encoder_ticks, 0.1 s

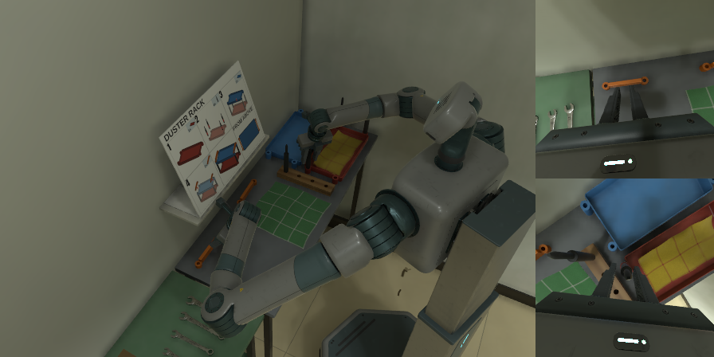R joints 67 29 -84 93 55 -84 86, 675 -158 82, 24 -9 -97, -36 -93 0, 40. L joints 36 58 -55 120 30 -83 76, 583 381 94, 48 19 -85, 35 -93 0, 20. Torso joints 783. Base. Camera -320 914 1474, 53 -45 -72, -66 -75 -1
2813,2382,1091,3105,2672,1091,3022,40,2456,2706,1419,3419,2392,1103,2914,20,783,0,0,2048

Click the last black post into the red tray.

2827,2381,1087,3189,2680,1048,3061,40,2456,2706,1419,3419,2392,1103,2914,20,783,0,0,2048
